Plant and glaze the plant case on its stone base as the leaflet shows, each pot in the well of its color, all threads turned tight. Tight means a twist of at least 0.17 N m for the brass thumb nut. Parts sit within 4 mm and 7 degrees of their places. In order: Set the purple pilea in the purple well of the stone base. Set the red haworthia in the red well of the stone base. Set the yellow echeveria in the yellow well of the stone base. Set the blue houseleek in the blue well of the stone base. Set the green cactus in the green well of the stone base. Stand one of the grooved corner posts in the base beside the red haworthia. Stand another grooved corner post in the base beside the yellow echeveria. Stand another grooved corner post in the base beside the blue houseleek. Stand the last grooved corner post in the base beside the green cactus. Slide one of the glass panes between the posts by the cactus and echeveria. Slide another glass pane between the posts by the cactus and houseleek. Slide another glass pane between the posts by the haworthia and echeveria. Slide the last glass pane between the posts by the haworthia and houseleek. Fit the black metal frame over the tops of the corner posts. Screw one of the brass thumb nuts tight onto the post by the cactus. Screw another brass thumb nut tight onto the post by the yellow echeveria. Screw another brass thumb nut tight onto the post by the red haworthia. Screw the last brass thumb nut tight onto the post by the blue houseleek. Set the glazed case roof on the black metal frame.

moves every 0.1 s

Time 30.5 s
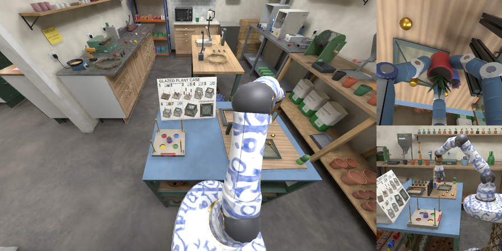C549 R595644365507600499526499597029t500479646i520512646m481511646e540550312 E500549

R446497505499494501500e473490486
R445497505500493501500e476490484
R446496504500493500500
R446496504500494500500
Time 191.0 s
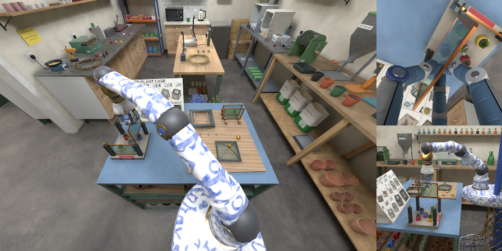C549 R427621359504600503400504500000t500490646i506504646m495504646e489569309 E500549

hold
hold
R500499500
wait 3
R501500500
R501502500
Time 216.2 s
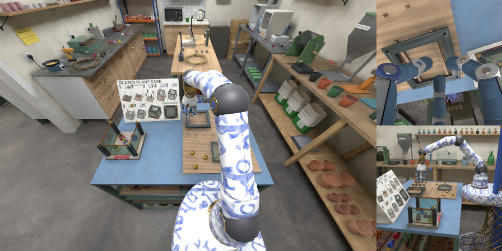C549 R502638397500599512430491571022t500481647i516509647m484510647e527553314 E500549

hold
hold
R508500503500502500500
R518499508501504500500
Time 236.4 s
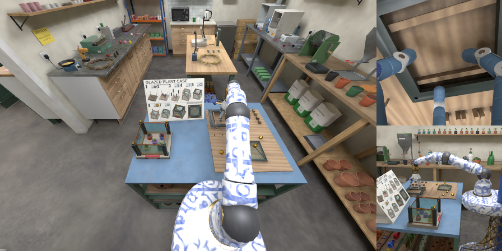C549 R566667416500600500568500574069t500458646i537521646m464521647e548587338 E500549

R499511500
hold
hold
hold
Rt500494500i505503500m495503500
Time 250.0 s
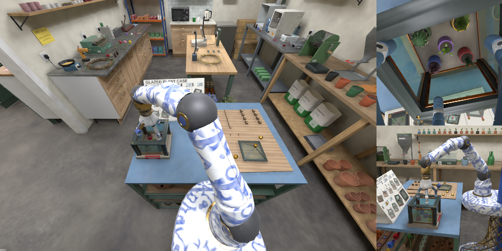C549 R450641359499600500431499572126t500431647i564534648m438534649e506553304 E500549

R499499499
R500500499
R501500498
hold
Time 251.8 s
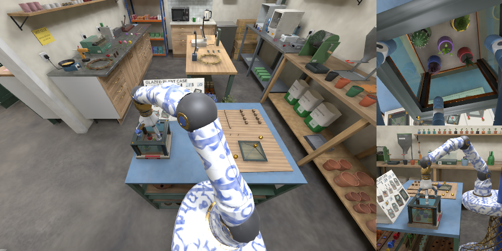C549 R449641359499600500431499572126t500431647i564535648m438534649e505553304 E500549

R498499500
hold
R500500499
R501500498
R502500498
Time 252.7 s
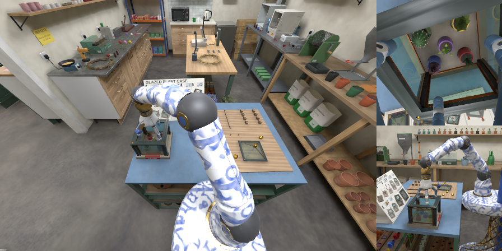C549 R450641359499600500431499572126t500431647i564535648m438534649e506553304 E500549

R500500501
hold
R500500499
hold
hold
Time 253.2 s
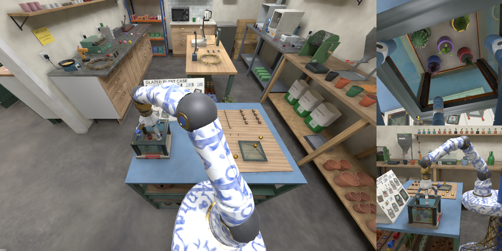C549 R449641359499600500431499572126t500431647i564534648m438534649e505553304 E500549

hold
R499499500
R498499501
R498500500
hold
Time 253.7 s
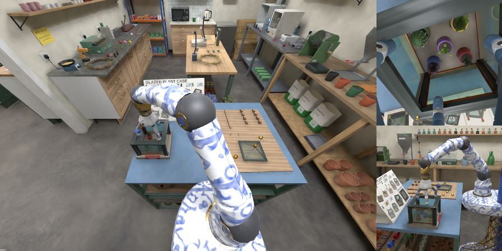C549 R449641359499600499431500572126t500430646i564534648m438533649e505554304 E500549

R500499498
R501499497
R502500497
R502500498
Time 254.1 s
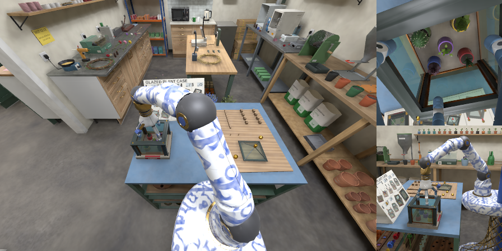C549 R449642358499600499431500572126t500431647i564534648m438533648e505553304 E500549

R502499499t500500502i506508498m492509497
R502499500t500504503i506511497m490512495
R501499501t500506503i507513496m490513495
R499500502t500499501i511512494m489512494
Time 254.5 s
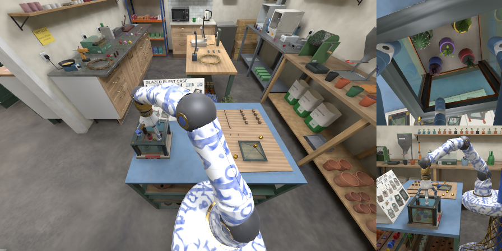C549 R450642359500600499431501572126t500436650i564540648m437539648e505553305 E500549

Rt500492499m487509494
R498499502t500485496i512508494m486507494
R498499501t500484495i505499498m493501498
Rt500480493i508499497m489502496
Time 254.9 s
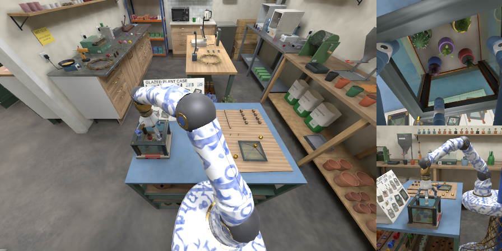C549 R449642359500600499431500572127t500432649i564536648m437535648e505554304 E500549

Rt500480493i511501495m486504495
Rt500481493i513506495m487508495
Rt500482493i512510494m489512494
R501500499t500484494i510513495m490515495
R501502499
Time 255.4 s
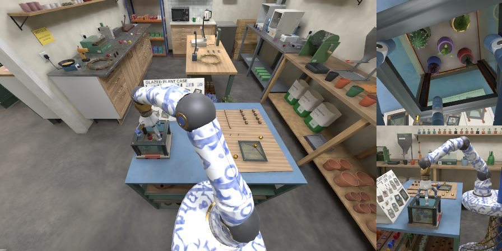C549 R449642359499600500431500572126t500430647i564534648m437533649e505554305 E500549

R500504499
R500499500500500500500
hold
hold
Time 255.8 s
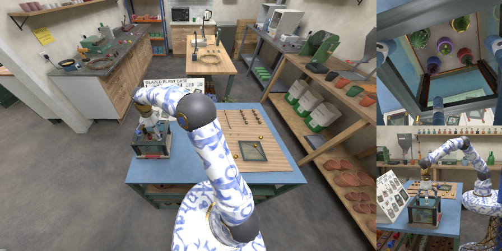C549 R449642359499600500431499572126t500431647i564535648m437534649e505553304 E500549

hold
hold
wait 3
R500499501
R499500501
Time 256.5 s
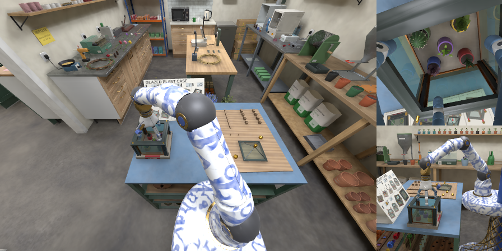C549 R449643359499600500431500572126t500431647i564535648m437534649e505554305 E500549

R498500500
R499500498
R499500497
R500500497
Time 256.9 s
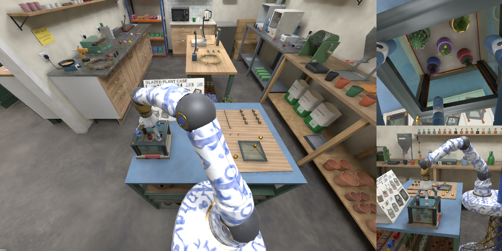C549 R449643359499600500431499572126t500431647i564535648m437534649e505554304 E500549

R501499497
R502499498
R503500499
R502500500
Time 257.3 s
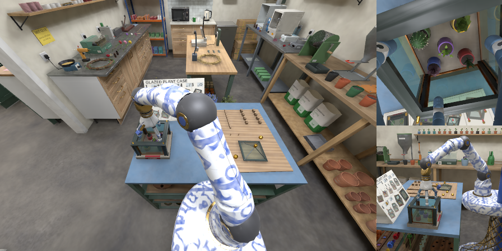C549 R450643359499600500431499572126t500432647i564535648m437534649e505553304 E500549

R501500501499500499500
R500500501
R499500500
R499500499
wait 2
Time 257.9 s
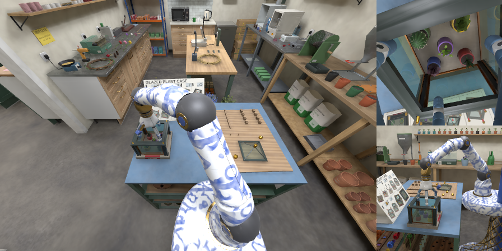C549 R449643359499600500431499572126t500431647i564535648m437534649e505553304 E500549

Rt500502500i499501499m498503498
Rt500503500i494498499m503500498
R500499500i492497499m505499498
R500497500m506498498
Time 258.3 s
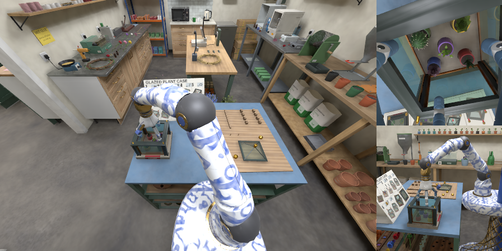C549 R449643359500600500431500572118t500434647i558533647m441534648e505554305 E500549

R500493500t500501500m501500499
R500487500m502499499
R500486500t500502500
R500488500t500506501i489494501m512493501
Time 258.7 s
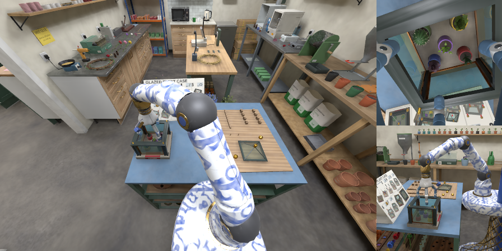C549 R449638359500600500431500572113t500436647i556532647m444532647e505553304 E500549

R500493500t500500499i499500500m501499500
Rt500505500i493496500m507496501
Rt500498499i505503499m495503499
Ri504502499
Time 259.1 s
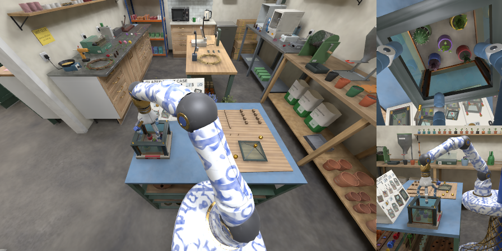C549 R449637359500600499431500572105t500438647i552530647m448530647e505553304 E500549

hold
hold
Rt500498500i502501500
Rt500494501i505503501m495503501
Rt500491502i511506501m490506501
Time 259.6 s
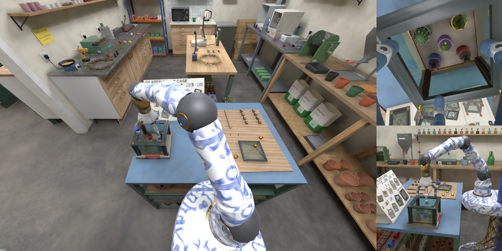C549 R449637359500600499431500572119t500433647i558534647m442534647e505553304 E500549

Rt500487501i513508500m487508500
Rt500487499i511506499m489506499
hold
Rt500495499
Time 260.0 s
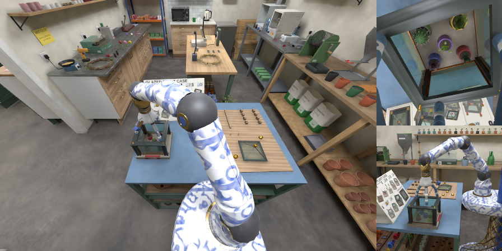C549 R449637359500600499431500572142t500418647i571541646m429541646e505553304 E500549

Rt500499500
hold
R505499499t500509500i495497500m506497500
R513498497500498500500t500512500i490494500m511494501
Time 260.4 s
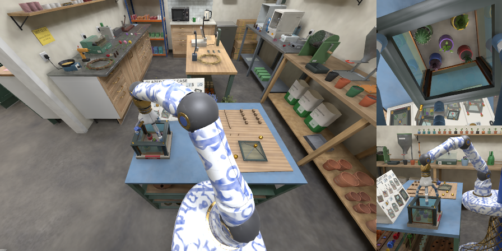C549 R451637358500600500430500572141t500423647i568539647m432539646e506552303 E500549

R524496494500494500500t500511499i489494500m511494500
R535495490500491500500t500509500i490494500m510494500
R544494489500488500500t500506500i490494500m510494500
R548494488500486500500t500505500i490494500m510494500
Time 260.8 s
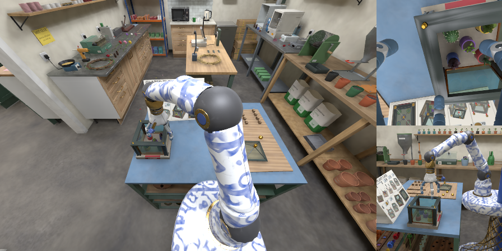C549 R467635355499600500420499561113t500434647i555532647m445532647e515545298 E500549

R549494487499484500500t500505500i490494500m510494500
R549493487499483499500t500506500i490494500m510494500
R549493488500482499500t500508500i490494500m510494500
R549493488500482499500t500509500i490494499m510494499
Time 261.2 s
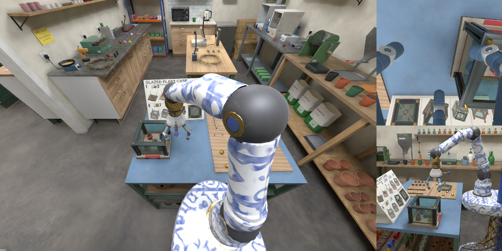C549 R485632350499600500409499541092t500440647i545526647m456526647e527538287 E500549

R549494488499483499500t500509500i490494495m510494495
R549495488499484499500t500509500i489494491m510494491
R545499489499486499500t500508500i489494487m511494487
R538504490499490500500t500510497i490494490m510494490
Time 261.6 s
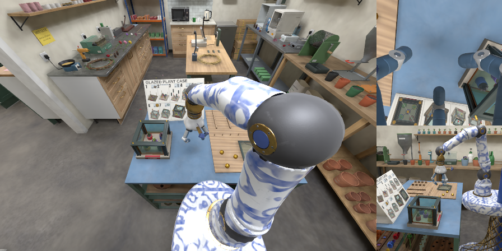C549 R506631345499600500402499519064t500451647i531518638m469518638e534534276 E500549

R528508493499493499500t500511492i492495494m509495494
R516511497500495499500t500512488i497498498m503498498
R506509499t500512489i497499500m503498500
Rt500511493i498499500
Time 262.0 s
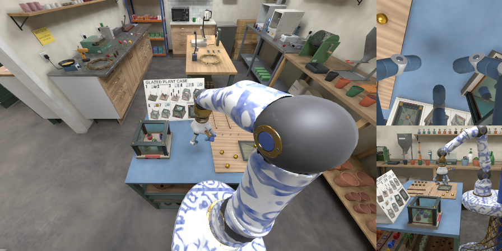C549 R514634343499600500401499511044t500466636i524514632m476514632e535534274 E500549

Rt500507499i499500500m501500500
Rt500499503i494497497m506497497
Rt500494502i499500500m501500500
Rt500499498
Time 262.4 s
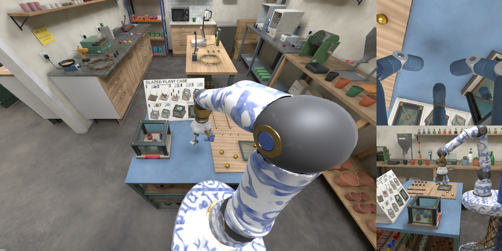C549 R514635343500600500401500511037t500468636i521512632m480512632e535534274 E500549

R500500500t500506497i501500501m499500501
R499501501t500506498i501500501m498501501
hold
Rm499501500
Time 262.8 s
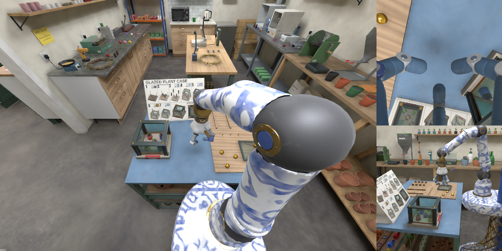C549 R514635344500600500401500511036t500474633i522513633m478513633e535534275 E500549

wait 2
B500503500
B499511500
B497521500
B496530500
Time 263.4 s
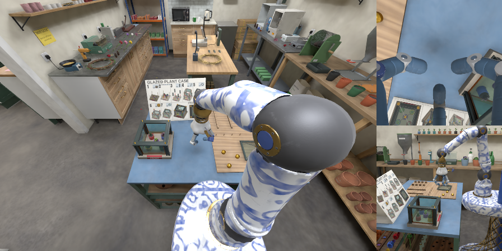C549 R514635344500600500401500511036t500474633i522513633m478513633e535534275 E500549

B495536499
B495536499
B495533500
B497526500
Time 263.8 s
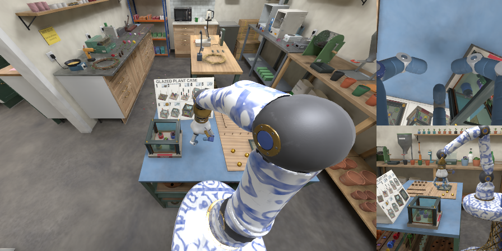C549 R514635344500600500401500511036t500474633i522513633m478513633e534534274 E500549

B498516500
hold
hold
hold
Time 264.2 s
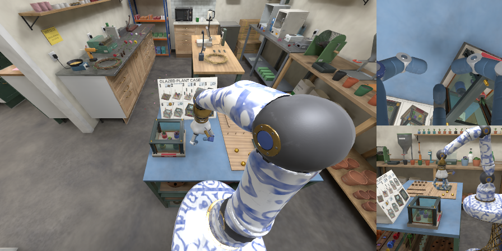C549 R514635344500600500401500511036t500474633i522513633m478513633e535534275 E500549

hold
hold
hold
R509503498500499500500
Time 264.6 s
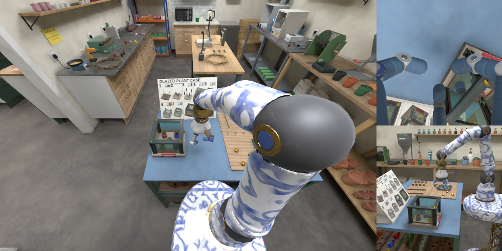C549 R514635344500600500401500511036t500474633i522513633m478513633e535534275 E500549

R519506495500498500500
R532510492500496500500
R542513490500494500500
R547516489500492500500
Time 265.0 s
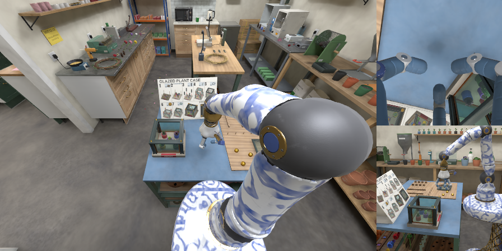C549 R526639341500600500400500505036t500474633i522513633m478513633e537533272 E500549

R549516488500491500500
R549516488500490500500
R549516488500489499500
R549516488500490499500
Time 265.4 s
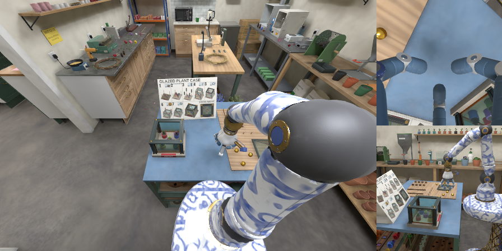C549 R545645337499600500400499492036t500474633i522513633m478513633e540533272 E500549

R550516488500490499500
R550516488500490499500
R548516489500491499500
R542517490500493499500
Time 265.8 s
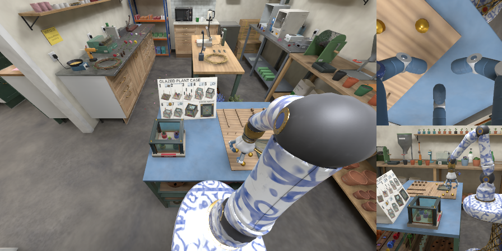C549 R569653331499600500403499476036t500474633i522513633m478513633e545534277 E500549

R534518492500495499500
R521517495500497499500
R509514498500498500500
R501508500
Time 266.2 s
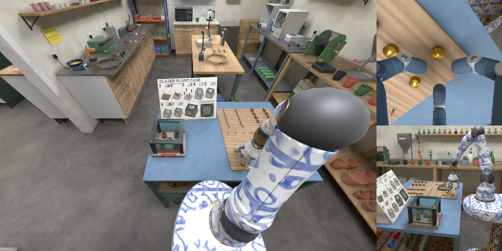C549 R579661328499600500404500471036t500474633i522513633m478513632e550537284 E500549

hold
hold
hold
R501508501
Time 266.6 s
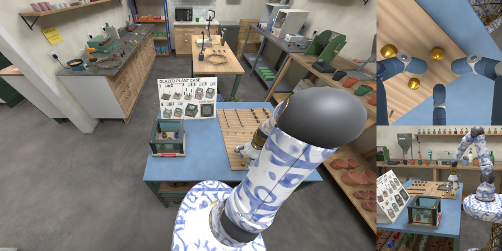C549 R579661329500600500404500471036t500474633i522513633m478513632e550537284 E500549

R502517501
R502525500
R501528500
R500524500
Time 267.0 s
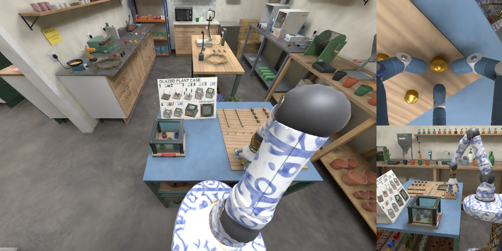C549 R580671329500600500404500471036t500474633i522513633m478513632e554540292 E500549

R500517500
R500508500
hold
hold
R500500500t500501500i499500500
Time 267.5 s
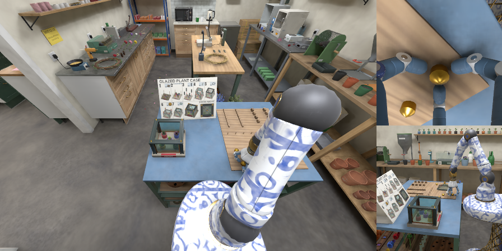C549 R580676329500600500404500471036t500474633i522513633m478513632e556542296 E500549

Rt500505500i495498500m504497500
hold
Rt500504500i495497500m504497500
Rt500503500i495497500m504498500
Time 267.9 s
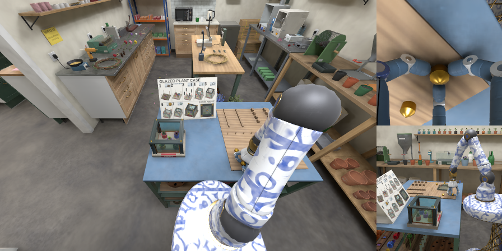C549 R580676329500600500404500471026t500479633i517510633m481510633e556542296 E500549

Rt500503500i496497500m504498500
Rt500503500i495497500m504498500
Rt500504500i500500499m501500500
Rt500501498i497498497m503499498
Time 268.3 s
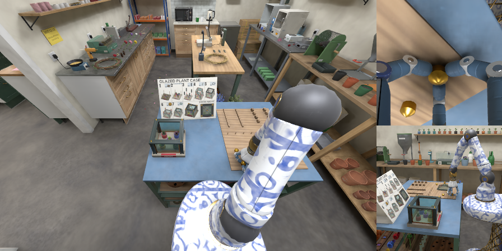C549 R580676329500600500404500471021t500482633i515509633m483510633e556542296 E500549

Rt500503497i493496495m506496496
Rt500505495i489494493m510494493
R500496500i491495494m509495494
R500491500
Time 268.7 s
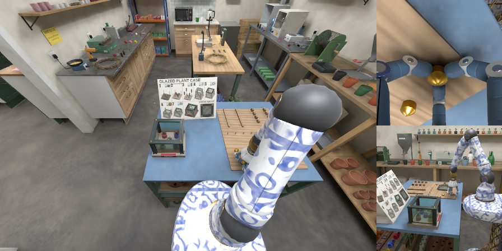C549 R580675329500600500404500471019t500481632i514508632m484509632e556542295 E500549

R496483500500499500500t500505497i492496495
R491476501500496500500
R480473503500493500500
R467474506500490500500
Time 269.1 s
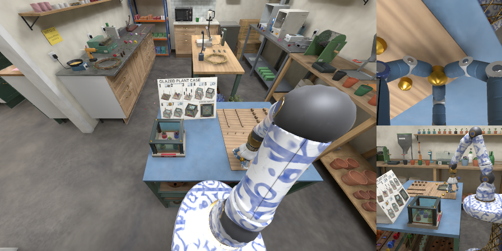C549 R574665330500600500407500464019t500481632i514508632m484509632e550538287 E500549

R459477508499487500500
R455480509499486500500
R454482508500485500500
R453483508500484501500
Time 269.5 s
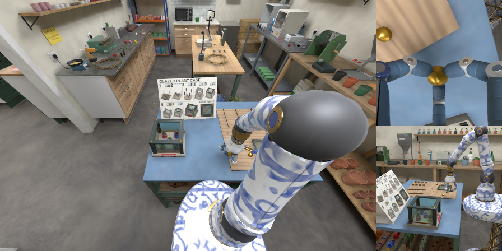C549 R554656333501600500417501445019t500481632i514508632m484509632e543535279 E500549

R452483509500483501500
R453483510500482501500
R453483509500482501500
R453483508500482501500
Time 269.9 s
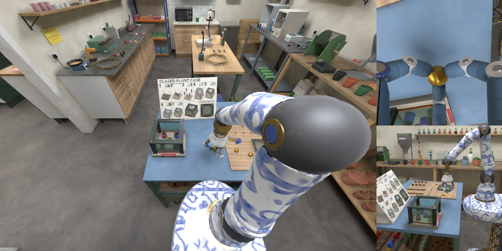C549 R533649337501600500434501425019t500481632i514508632m484509632e538534274 E500549

R453482509500483501500
R453482510500483501500
R453483510500483501500
R452483509500484501500
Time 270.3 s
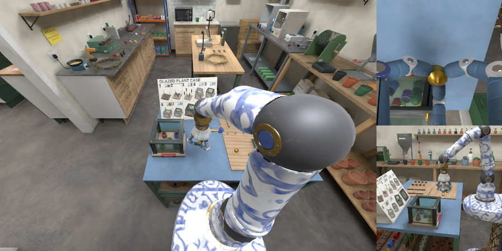C549 R512641340501600500456501410019t500481632i514508632m484509632e535534275 E500549

R453483508500486501500
R455484509500487501500
R461488508500490501500
R468493506500493501500
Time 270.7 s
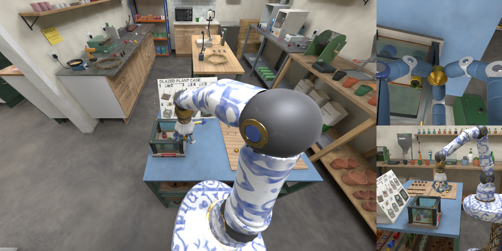C549 R494635343500600500472500404019t500481632i514508632m484509632e532535280 E500549

R479500504501495501500
R490506502
R497507501500499501500
hold
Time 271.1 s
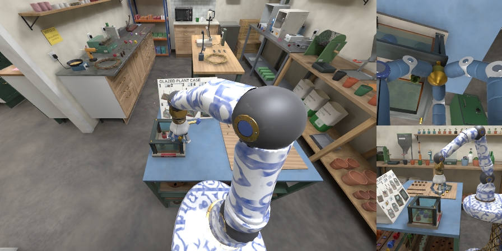C549 R490637344499600501475500403019t500481632i514508632m484509632e530536284 E500549

hold
hold
R501500500
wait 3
R500501500
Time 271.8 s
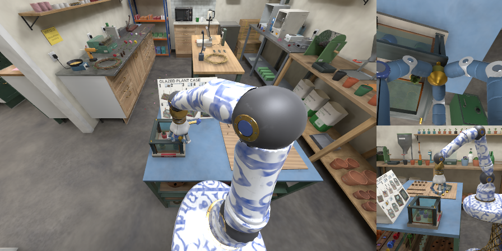C549 R490637344499600501475500403019t500481632i514508632m484509632e530536284 E500549

R501503500i493496496m508495494
R501504500
R501504500499500500500
R501505500
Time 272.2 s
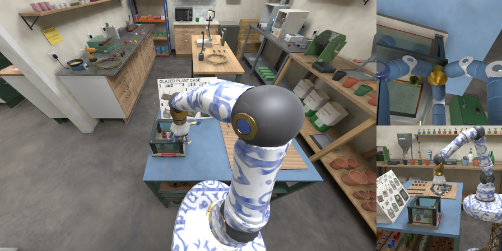C549 R490639344499600500475500403019t500481632i514508632m484508632e530537285 E500549

R501505500
R500505500
R500505500
R500505500
